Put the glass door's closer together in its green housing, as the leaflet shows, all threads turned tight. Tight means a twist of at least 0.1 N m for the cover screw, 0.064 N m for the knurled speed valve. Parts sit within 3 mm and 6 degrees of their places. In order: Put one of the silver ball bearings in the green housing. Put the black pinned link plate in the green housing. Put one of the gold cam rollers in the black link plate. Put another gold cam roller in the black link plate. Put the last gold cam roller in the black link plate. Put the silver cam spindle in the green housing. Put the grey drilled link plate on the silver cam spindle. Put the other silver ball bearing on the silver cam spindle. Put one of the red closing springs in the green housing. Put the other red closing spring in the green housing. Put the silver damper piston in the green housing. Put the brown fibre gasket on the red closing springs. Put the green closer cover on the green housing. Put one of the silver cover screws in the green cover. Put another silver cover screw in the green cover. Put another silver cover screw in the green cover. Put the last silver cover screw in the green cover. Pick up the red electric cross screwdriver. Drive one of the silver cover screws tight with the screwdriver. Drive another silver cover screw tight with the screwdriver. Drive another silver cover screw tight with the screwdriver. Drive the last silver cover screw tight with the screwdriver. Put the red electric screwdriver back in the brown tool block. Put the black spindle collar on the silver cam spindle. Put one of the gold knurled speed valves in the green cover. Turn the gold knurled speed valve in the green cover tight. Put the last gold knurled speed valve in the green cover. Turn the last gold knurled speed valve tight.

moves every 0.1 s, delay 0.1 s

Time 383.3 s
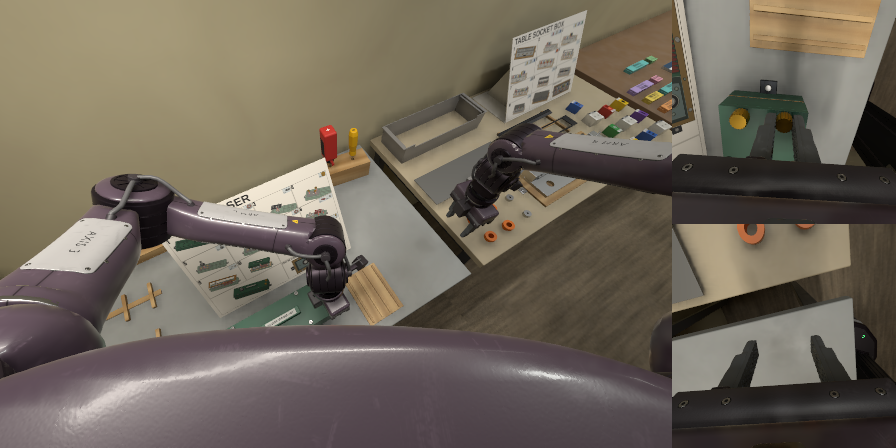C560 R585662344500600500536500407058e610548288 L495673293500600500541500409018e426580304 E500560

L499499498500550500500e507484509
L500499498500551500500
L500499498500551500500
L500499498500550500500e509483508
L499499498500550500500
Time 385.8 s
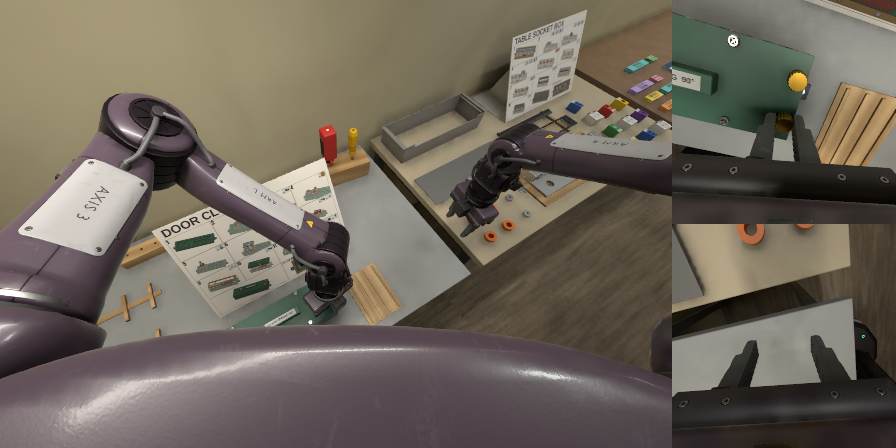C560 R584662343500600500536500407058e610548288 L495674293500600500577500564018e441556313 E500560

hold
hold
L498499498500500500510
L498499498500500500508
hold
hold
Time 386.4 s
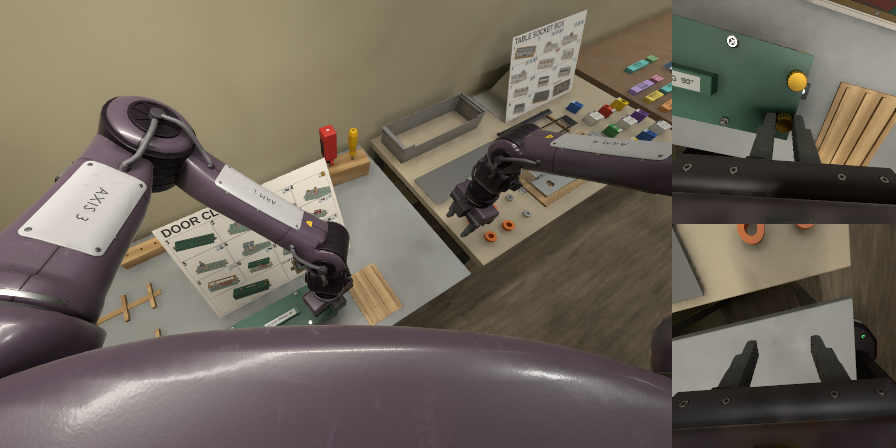C560 R584662343500600500536500407058e610548288 L495674293500600500577500563023e440557313 E500560

hold
hold
hold
hold
hold
L499489499
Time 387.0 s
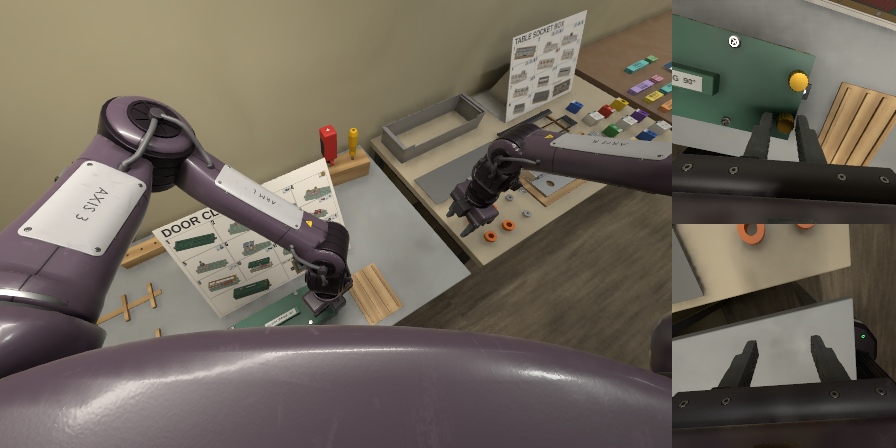C560 R584662343500600500536500407058e610548288 L495673293500600500577500564026e440557313 E500560

L498479499
L492473499
L484470499
L472470499
L461472499
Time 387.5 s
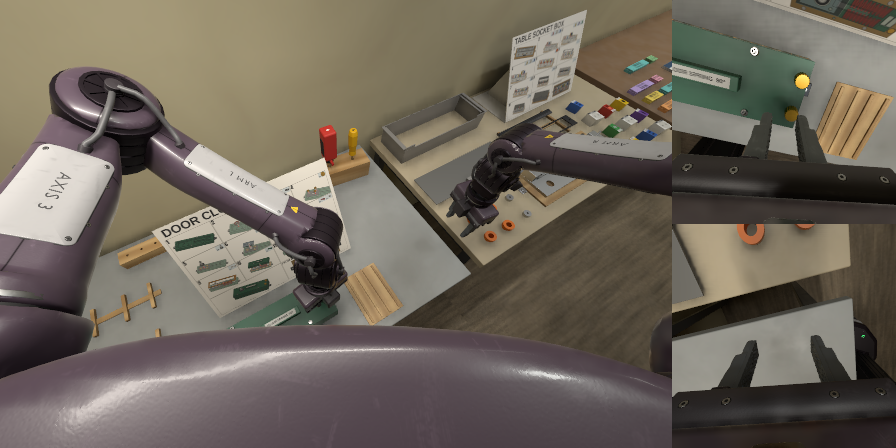C560 R584662343500600500536500407058e610548288 L490661293500600500577500564026e434549313 E500560

L456473499
L458474498
L466479498
L475484499
L487491499e483497491
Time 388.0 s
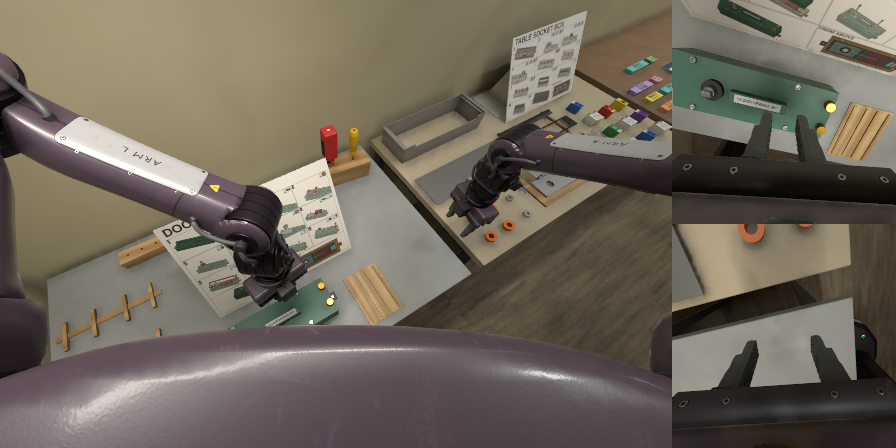C560 R585662344500600500536500407058e610548288 L470647293501600500577499564026e412536307 E500560

hold
hold
hold
L502501499500495500504
L504502499500490500500
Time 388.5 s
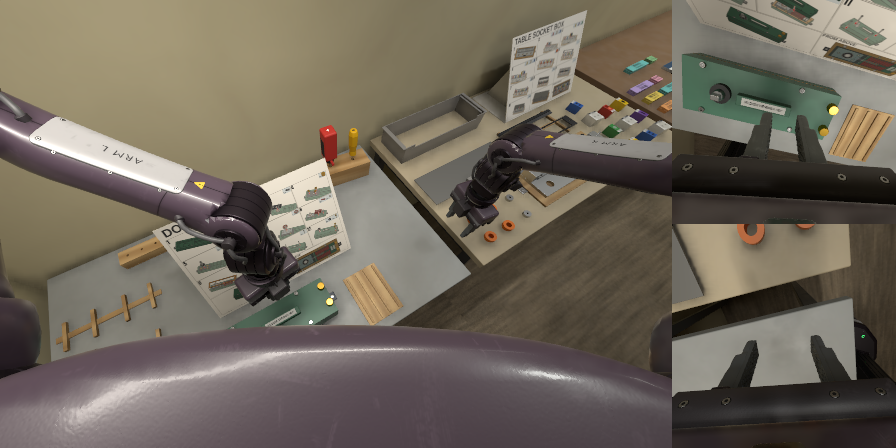C560 R585662343500600500536500407058e610549288 L468646293500600500576500564026e407535304 E500560

L507504499500486500500
L509505499500483500500
L509504499500482500500
L509504499500482500500
L509505499500482500500
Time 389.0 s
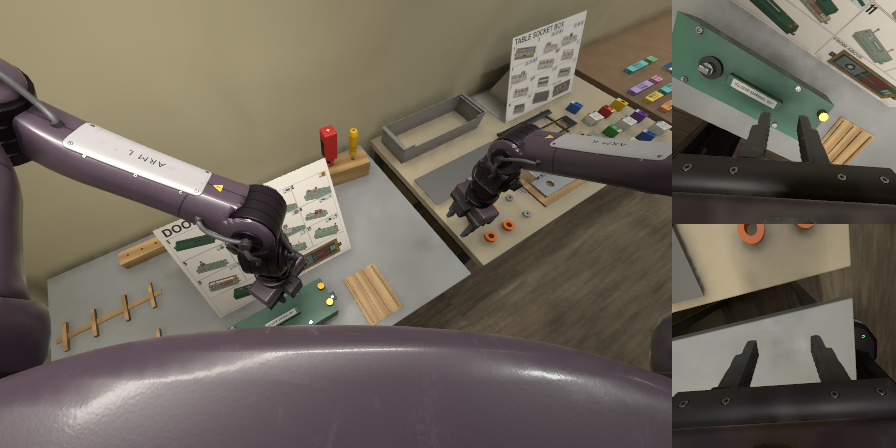C560 R585662343500600500536500407058e610549288 L472648293500600500554500584030e411539307 E500560

L509505498500482500500
L509504498500482500500
L509504499501482500500
L509505499501483500500
L508505499500483500500
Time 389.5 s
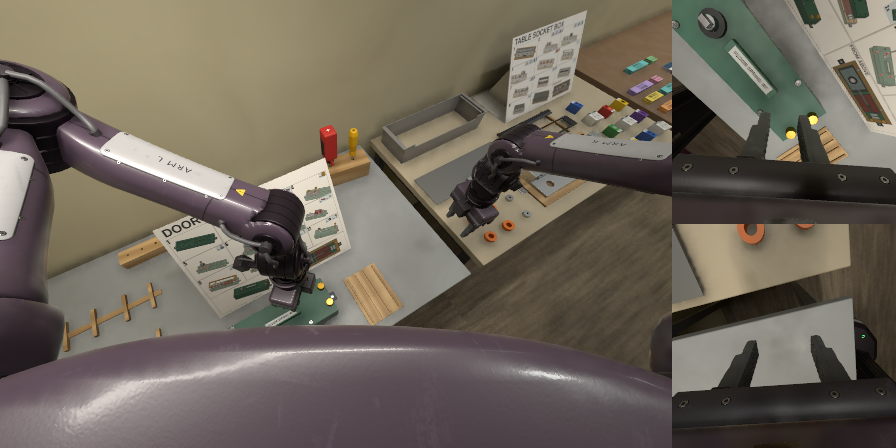C560 R585662343500600500536500407058e610548288 L478651293500600500522500598030e416544309 E500560

L509504499500482499500
L509504499500482499500
L508505499500482500500
L509505499500482500500
L510504499500482500500e509506503
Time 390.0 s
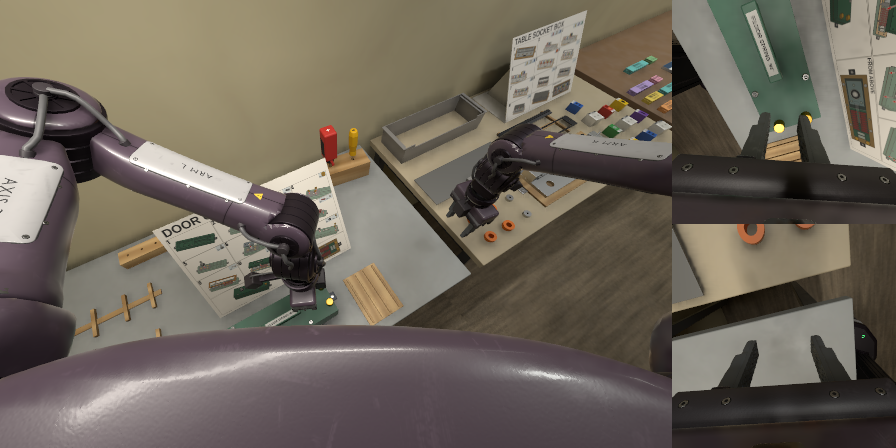C560 R585662343500600500536500407058e610548288 L483654293500600499487500599030e420550310 E500560

L509504498500482500500
L509505499501483500500
L509505499501483500500
L508504499500482500500
L508504499500482500500
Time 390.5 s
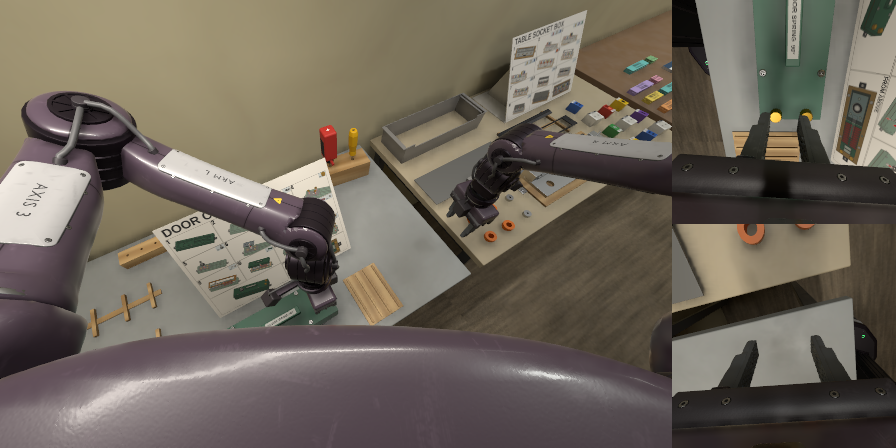C560 R585662343500600500536500407058e610548288 L489657293500600500454500589030e425554311 E500560

L509505499500482500500
L509505499500482500500
L508508499500484500500
L506513498500487500500
L504519499501491500500
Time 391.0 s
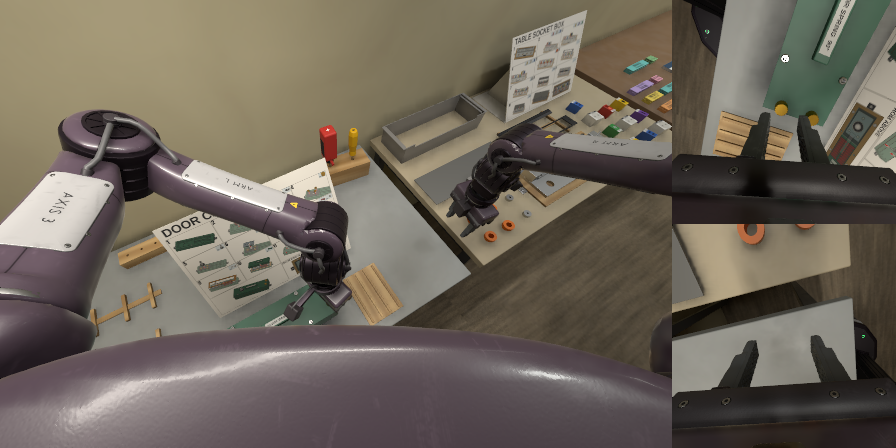C560 R585662343500600500536500407058e610548288 L494661293500600499428500569030e429560311 E500560

L501523499501496499500
L499524499
L499522499500500500500
L499514498
hold
